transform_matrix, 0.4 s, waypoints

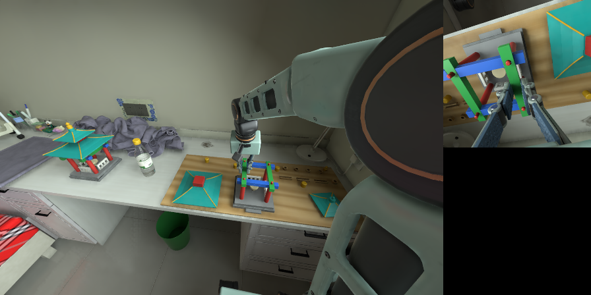R 450 122 160, 19 -7 -98, -1 100 -7, 17. Base. Camera 6 148 589, 79 12 -59, 15 -99 0
matrix: -0.981 -0.006 0.192 0.450 -0.019 0.998 -0.066 0.122 -0.191 -0.069 -0.979 0.160; gripper: 0.017
base: 0.000 0.000 0.000

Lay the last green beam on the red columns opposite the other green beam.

matrix: -0.980 -0.006 0.197 0.446 0.007 0.998 0.066 0.121 -0.197 0.066 -0.978 0.159; gripper: 0.000
